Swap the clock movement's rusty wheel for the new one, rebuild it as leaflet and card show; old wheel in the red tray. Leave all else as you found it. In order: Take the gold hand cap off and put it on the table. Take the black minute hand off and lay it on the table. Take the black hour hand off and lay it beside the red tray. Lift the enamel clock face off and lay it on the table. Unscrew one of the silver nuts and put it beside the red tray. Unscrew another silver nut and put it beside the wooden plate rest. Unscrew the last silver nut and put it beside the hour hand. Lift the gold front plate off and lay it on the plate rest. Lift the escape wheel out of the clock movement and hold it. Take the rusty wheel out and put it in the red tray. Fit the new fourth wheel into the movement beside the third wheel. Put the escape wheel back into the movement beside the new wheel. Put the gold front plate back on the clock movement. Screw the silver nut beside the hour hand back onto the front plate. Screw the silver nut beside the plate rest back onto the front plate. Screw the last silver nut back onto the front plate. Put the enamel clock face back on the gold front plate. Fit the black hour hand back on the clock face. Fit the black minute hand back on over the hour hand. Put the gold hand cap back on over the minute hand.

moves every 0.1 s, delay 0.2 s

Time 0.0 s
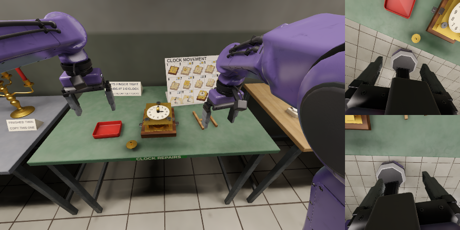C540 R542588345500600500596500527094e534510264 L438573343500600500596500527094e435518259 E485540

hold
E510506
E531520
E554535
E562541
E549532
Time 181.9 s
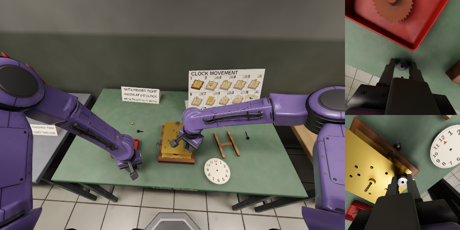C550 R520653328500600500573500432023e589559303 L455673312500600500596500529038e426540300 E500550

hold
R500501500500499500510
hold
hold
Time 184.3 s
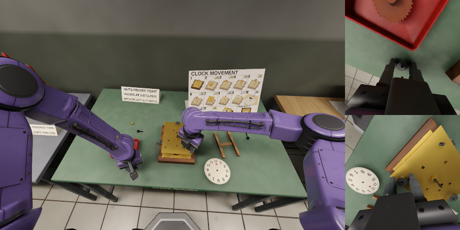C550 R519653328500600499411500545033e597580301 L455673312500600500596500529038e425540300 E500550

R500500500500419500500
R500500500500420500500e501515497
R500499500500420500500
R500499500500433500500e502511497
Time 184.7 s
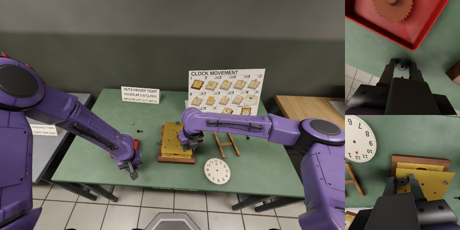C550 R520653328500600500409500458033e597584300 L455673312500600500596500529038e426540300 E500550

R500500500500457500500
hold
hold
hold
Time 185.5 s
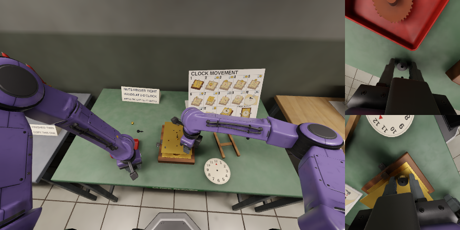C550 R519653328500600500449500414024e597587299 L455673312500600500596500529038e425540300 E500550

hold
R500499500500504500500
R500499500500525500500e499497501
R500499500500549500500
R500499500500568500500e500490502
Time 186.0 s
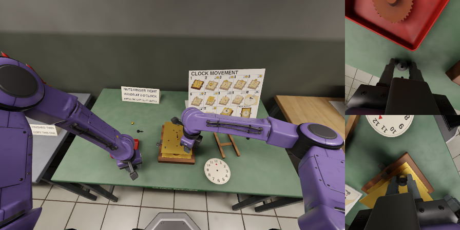C550 R520653328500600500447500415024e598587299 L455673312500600500596500529038e426540299 E500550

R500499500500576500500
R500499500500579500500e500488502
R500499500500580500500
R500499500500580500500e499488502
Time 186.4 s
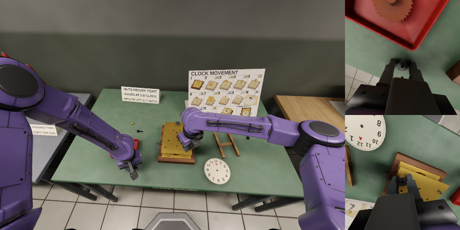C550 R520653328500600500404500471024e597583300 L455673312500600500596500529038e425540299 E500550

R500500499500580500500
R500500500500580500500e498488502
R499500500500581500500
R499500500500581500500e496485503
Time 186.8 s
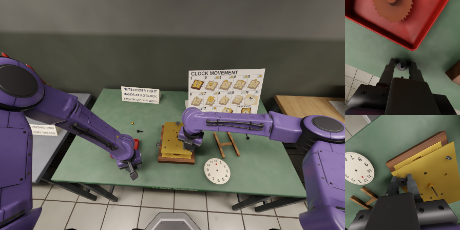C550 R520653328500600500417500556024e597579301 L455673312500600500596500529038e425540300 E500550

R499500500500581500500e496485503
R499500500500580500500
R499500500500580500500e496486502
R499500500500580500500
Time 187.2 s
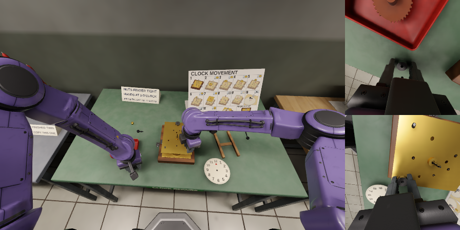C550 R520653328500600500493500600024e595574302 L455673312500600500596500529038e425540300 E500550

R499500500500580500500e494484502
R499500501499581500500e493483502
R499500501499581500500e493484502
R499500501500581500500
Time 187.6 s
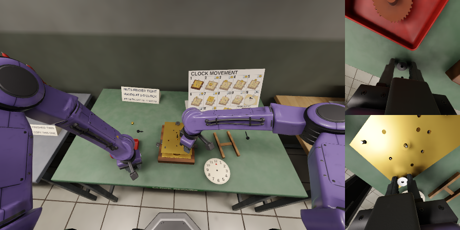C550 R520653328500600500573500568024e594569302 L455673312500600500596500529038e425540300 E500550

R499500501500580500500e493482501
R500500501500580500500
R500500501500576500500e493484500
R500500501500556500500
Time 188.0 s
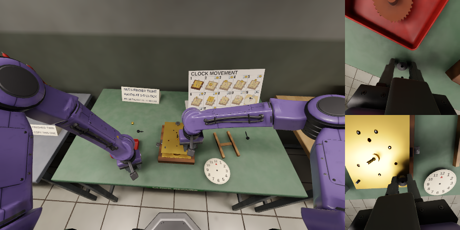C550 R519654328500600500599500485024e591563303 L455673312500600500596500529038e426541300 E500550

R500500501500532500500
hold
hold
hold
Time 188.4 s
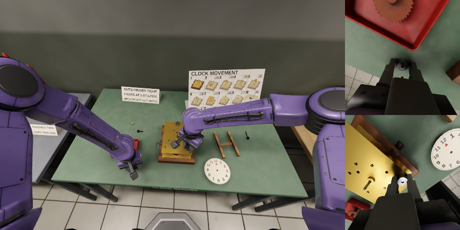C550 R520653328500600500574500433024e590559303 L455673312500600500596500529038e426540300 E500550

hold
R500499501500500500510
R500499501500500500509
hold
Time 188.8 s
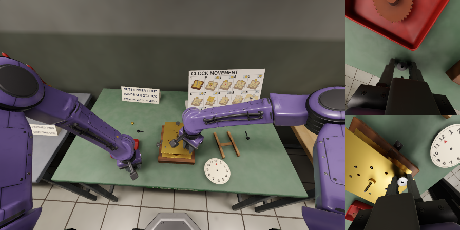C550 R520653328500600500573500431025e590559303 L455673312500600500596500529038e426540300 E500550

hold
R500500499500486500500
R500500499500462500500e505511500
R500501500500440500500
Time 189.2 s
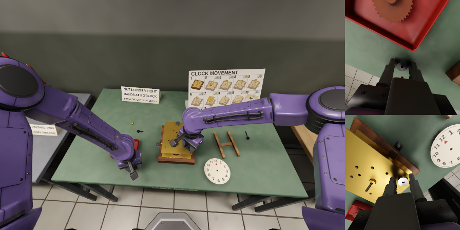C550 R520653328500600500573500432033e590559303 L455673312500600500596500529038e426540300 E500550

R500500500500427500500e508520500
R501500500500422500500
R500500500500420500500e508520499
R500500500500420500500
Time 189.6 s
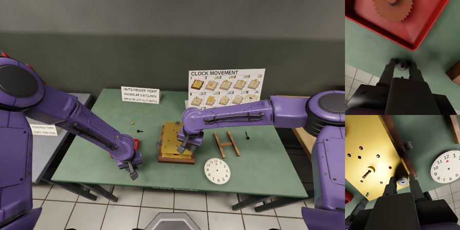C550 R519653328500600500599500488033e592565303 L455673312500600500596500529038e426540300 E500550

R500500500500420500500e508520498
R500500500500420500500
R500500500500420500500e507519498
R501500500500420500500
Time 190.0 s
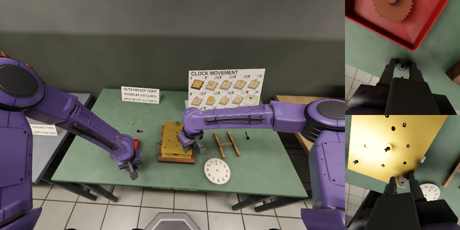C550 R520653328500600500572500570033e594570302 L455673312500600500596500529038e426540300 E500550

R500500500500419501500e506517497
R500500500500419501500
R500501500500419500500e505517497
R500500500501420500500
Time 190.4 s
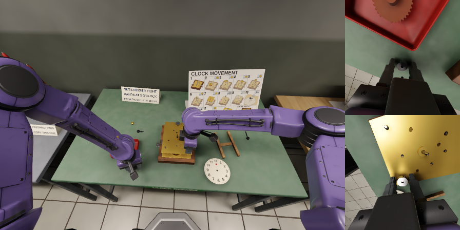C550 R520653328500600499490501599033e596576301 L455673312500600500596500529038e426541300 E500550

R500500500501420500500e503517497
R500500500500420500500
R500500500500420500500e503514497
R500500500500420500500
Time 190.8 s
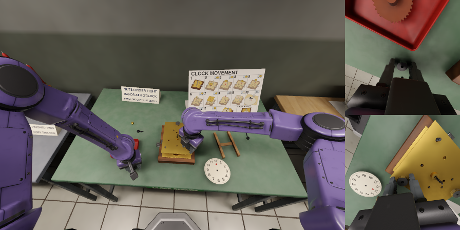C550 R520653328500600500416500554033e597580301 L455673312500600500596500529038e426540300 E500550

R500500500500420501500e503516496
R500500500500420501500
R500500500500419500500e502516496
R500500500501433500500
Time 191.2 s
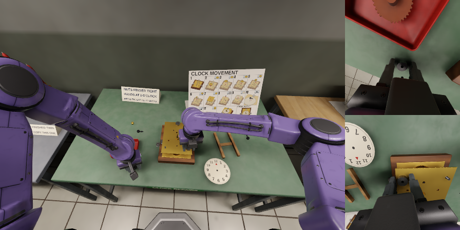C550 R520653328500600500405500468033e597585300 L455673312500600500596500529038e426540300 E500550

R500500500500457500500
R500500500500479500500
R500500500
hold
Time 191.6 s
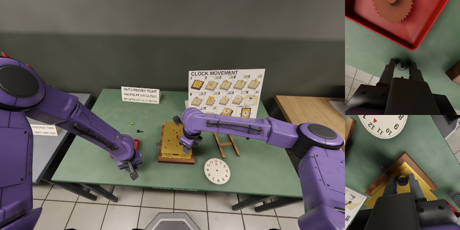C550 R520653328500600500446500416033e598588299 L455673312500600500596500529038e426541300 E500550

hold
hold
R500500500500501500467
hold
hold
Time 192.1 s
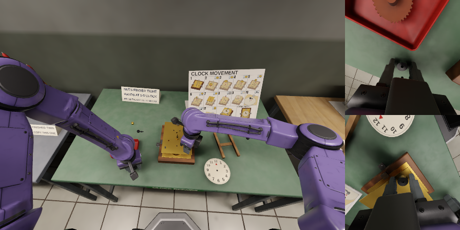C550 R520654328500600500450500414033e598588299 L455673312500600500596500529038e426541300 E500550

hold
R500500500500504500500
R500500500500525500500e500497501
R500500500500549500500
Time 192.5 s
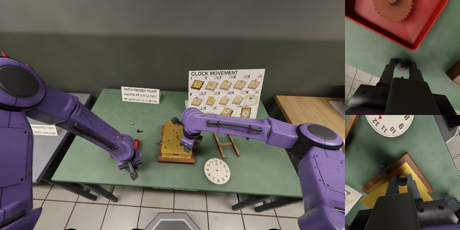C550 R520654328500600500448500414024e598588299 L455673312500600500596500529038e426541300 E500550

R500500500500567500500e500490502
R500500500500576500500
R500500500500579500500e500488502
R500500500500580500500
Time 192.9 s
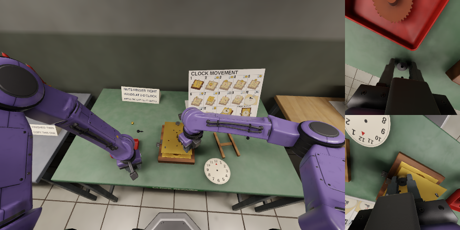C550 R520653328500600500408500460024e597585300 L455673312500600500596500529038e426540300 E500550

R500500500500580500500e499489502
R500500500500580500500
R500500500500581500500e496487503
R500500500500581500500e496485503
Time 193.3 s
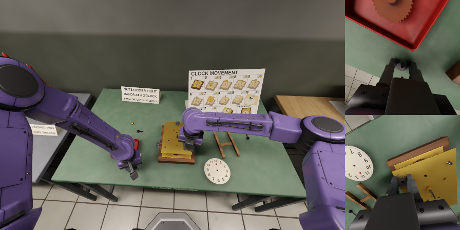C550 R520653328500600500412500547024e597580301 L455673312500600500596500529038e425540300 E500550

R499500500500581500500e495488503
R499500500500580500500
R499500500499580500500e496485502
R499500500499580500500e496485502
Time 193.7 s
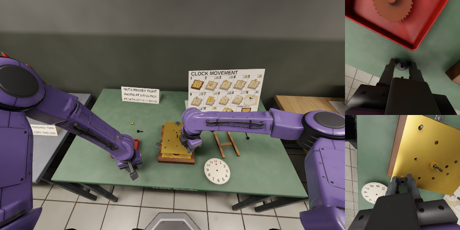C550 R520654328500600500482500598024e596576301 L455673312500600500596500529038e426541300 E500550

R499500500499580500500
R499500500499581500500e494484502
R499500501500581500500
R499500501500581500500e493484502
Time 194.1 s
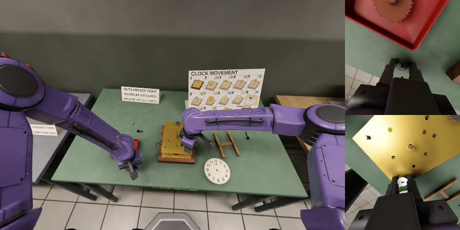C550 R520653328500600500565500576024e594570302 L455673312500600500596500529038e425540300 E500550

R499500501500580500500e495485501
R500500501500580500500
R500500501500580500500e491481501
R500500501500576500500e493482500
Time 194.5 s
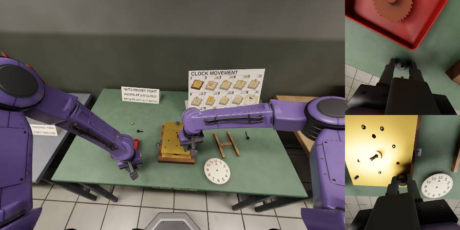C550 R519654328500600500600500497024e592565303 L455673312500600500596500529038e425540300 E500550

R500500501500556500500
R500500501500532500500
hold
hold
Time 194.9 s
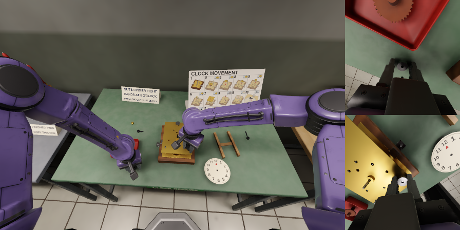C550 R520653328500600500575500434024e590560303 L455673312500600500596500529038e426540300 E500550

hold
hold
R500500501500500500510
hold
hold
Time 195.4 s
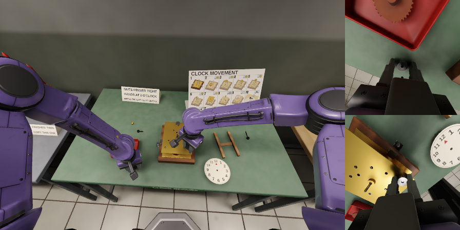C550 R520653328500600500573500431024e590560303 L455673312500600500596500529038e426540300 E500550

hold
R500500499500487500500
R500500499500465500500e504508500
R500500500500444500500e506514500
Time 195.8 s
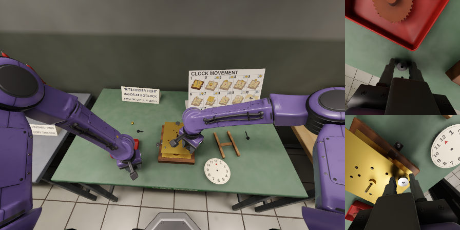C550 R520653328500600500573500432034e590560303 L455673312500600500596500529038e426540300 E500550

R500500500500432500500e510519499
R501500500500427500500
R500500500500426500500e507517499
R500500500500425500500e506516499
